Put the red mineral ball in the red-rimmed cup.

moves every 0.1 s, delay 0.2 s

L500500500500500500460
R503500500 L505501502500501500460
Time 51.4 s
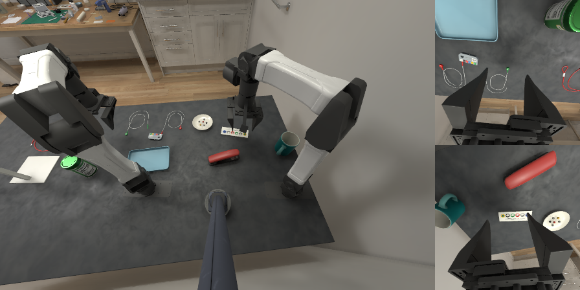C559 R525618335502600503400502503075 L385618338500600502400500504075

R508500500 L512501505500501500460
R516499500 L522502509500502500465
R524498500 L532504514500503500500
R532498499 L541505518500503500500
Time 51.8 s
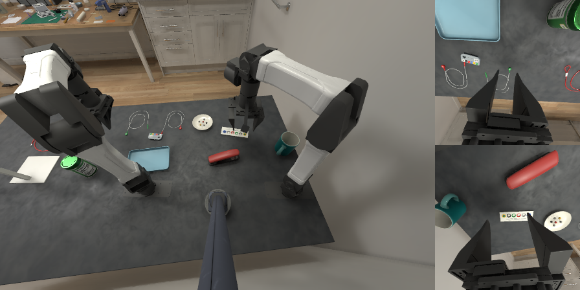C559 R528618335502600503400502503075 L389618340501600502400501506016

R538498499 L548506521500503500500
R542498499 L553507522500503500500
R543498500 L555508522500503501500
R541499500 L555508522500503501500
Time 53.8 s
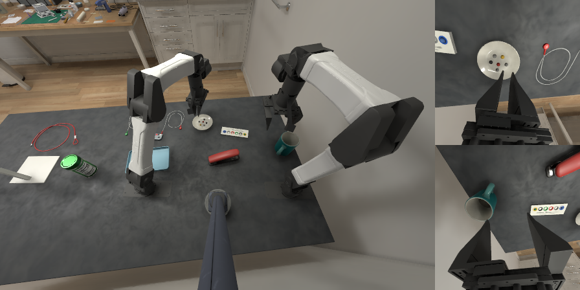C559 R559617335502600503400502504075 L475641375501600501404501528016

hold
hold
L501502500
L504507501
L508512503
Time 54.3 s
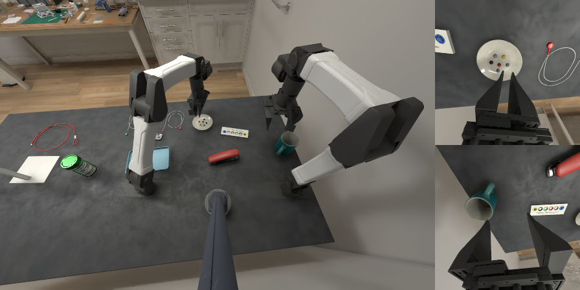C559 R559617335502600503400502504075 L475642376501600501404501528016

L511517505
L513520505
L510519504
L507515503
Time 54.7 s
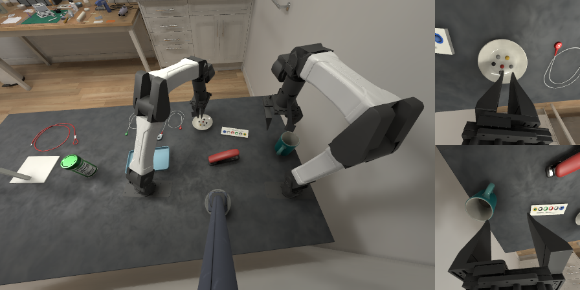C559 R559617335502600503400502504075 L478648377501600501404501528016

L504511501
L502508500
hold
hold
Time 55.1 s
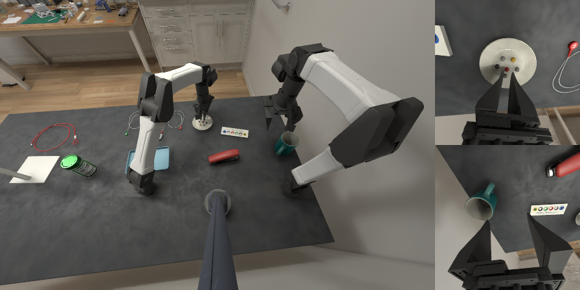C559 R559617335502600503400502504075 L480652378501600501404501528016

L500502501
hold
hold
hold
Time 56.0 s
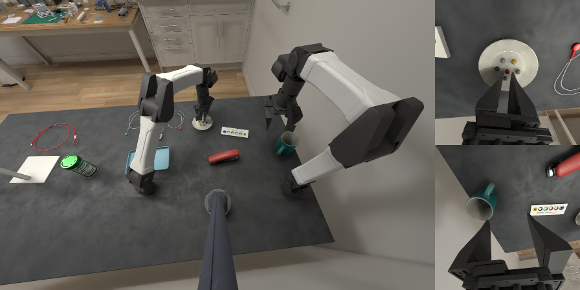C559 R559617335502600503400502503075 L480653377501600501404501528016

L500504500
hold
hold
L500501500500500501495
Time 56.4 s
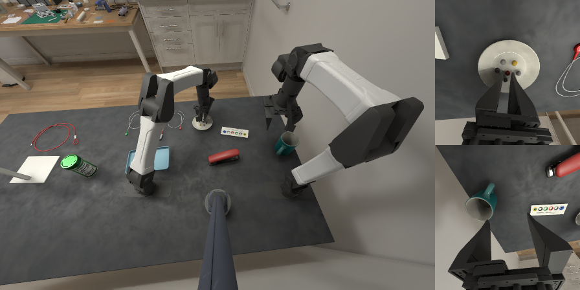C559 R559617335502600503400502503075 L481654377501600501404501528016

hold
L500501500500499500497
hold
L500501500500500500497
hold
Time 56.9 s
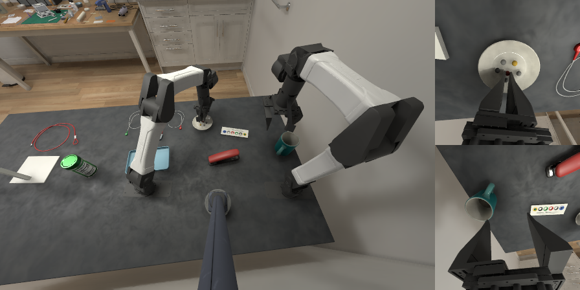C559 R559617335502600503400502503075 L481655377501600501404500528009

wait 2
L501495500
L503488499500500499500
L508478497501500499500
L515473493501499498500
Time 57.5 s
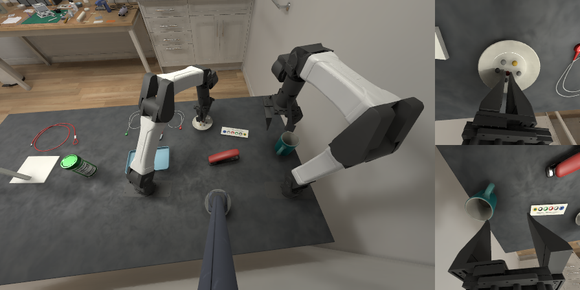C559 R559617335502600503400502503075 L481654377501600501404500528008

L528476487502499498500
L539484481502500497500
L547492477502500497500
L549496476
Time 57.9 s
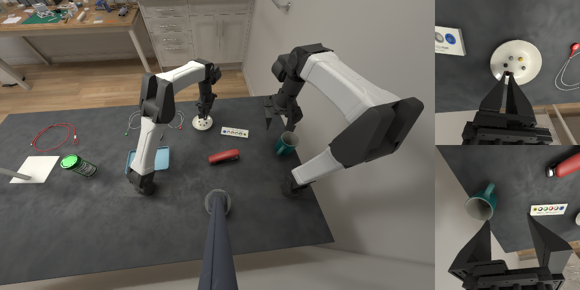C559 R559617335502600503400502503075 L488646374503600503404502528008

L549499476501499498500
L547502477501500498500
L540505480501500498500
L532508484501500499500
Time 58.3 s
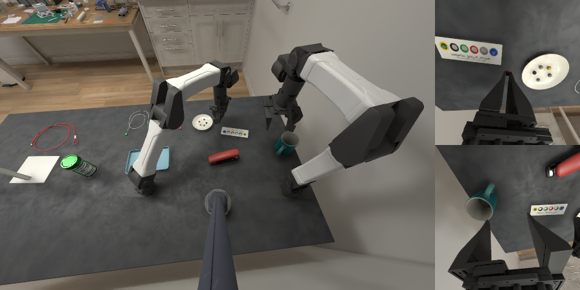C559 R559617335502600503400502503075 L506644365506600506404505529008

L523509489501499499500
L517509493
L511507496501500499500
L507505498
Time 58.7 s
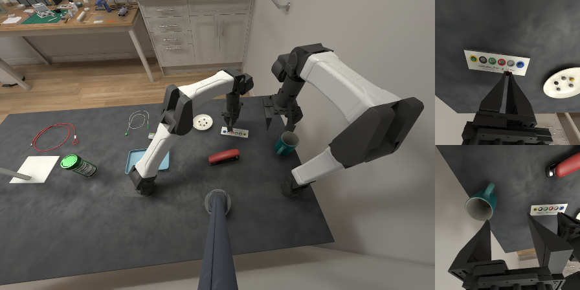C559 R559617335502600503400502503075 L518647360508599507404506529008

L503504499
hold
L501502501
hold
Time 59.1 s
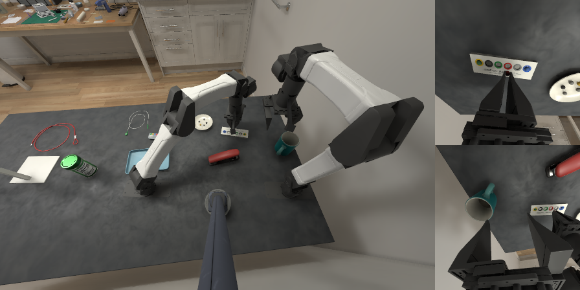C559 R559617335502600503400502503075 L519649359509599507405507529008

hold
hold
L499504500
L499508499
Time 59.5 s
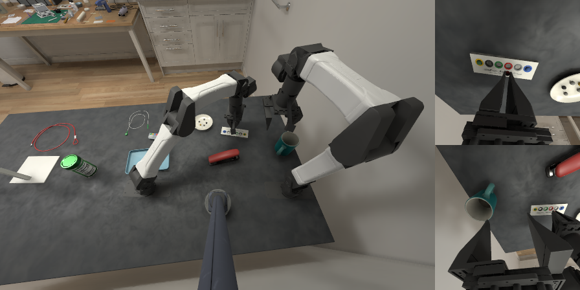C559 R559617335502600503400502503075 L520649359509599507405507529008

L499510499
L500508500
L501505500
L501504501
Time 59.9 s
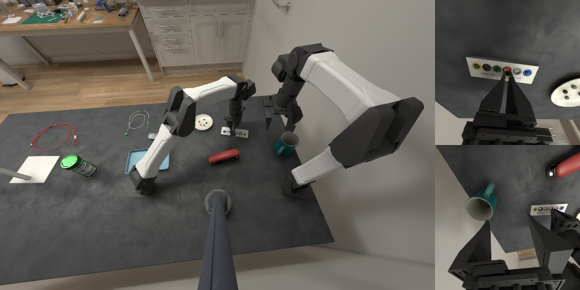C559 R559617335502600503400502503075 L519652359509599507405506529008

L501502501
hold
hold
L500500501500499500508
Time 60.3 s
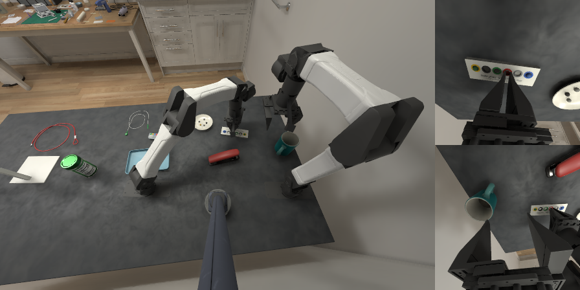C559 R559617335502600503400502503075 L520653358509599507405506529008

hold
L500499500
L500495500
L500488500
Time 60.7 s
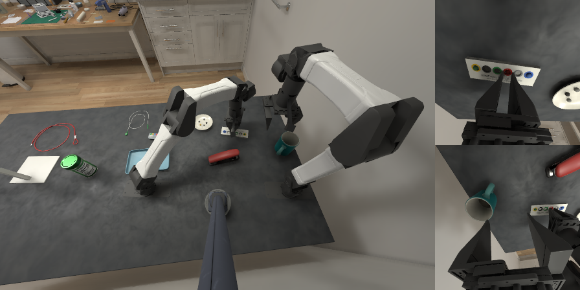C559 R559617335502600503400502503075 L520653359509599507404507529016

L499476499
L496468497
L490464493
L485464489
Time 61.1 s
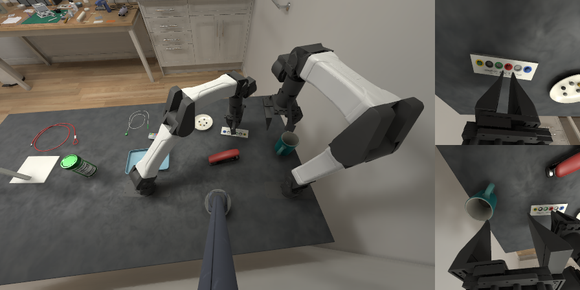C559 R559617335502600503400502503075 L519646358509599507404507529016

L485470489
L488479491
L493489495
hold
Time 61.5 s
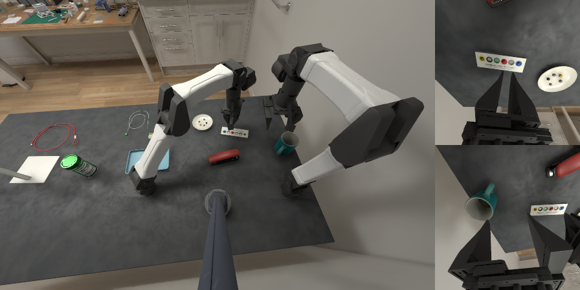C559 R559617335502600503400502503075 L515635354509599507404507529016

L498498499
hold
hold
hold
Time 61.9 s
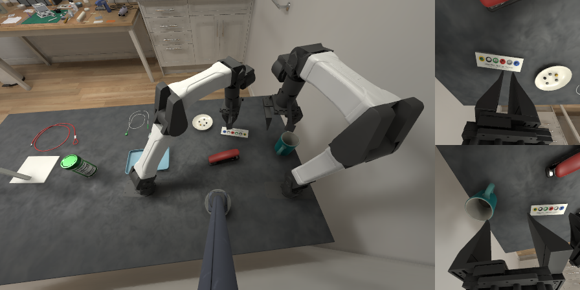C559 R559617335502600503400502503075 L514634354509599507404507529016

hold
hold
hold
hold
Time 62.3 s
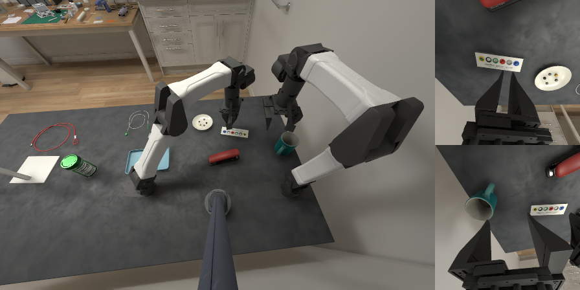C559 R559617335502600503400502503075 L514634354509599507404506529016

hold
hold
hold
hold
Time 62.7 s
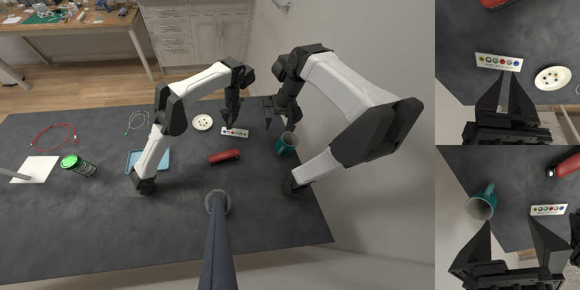C559 R559617335502600503400502503075 L514634354509599507404506529016

done
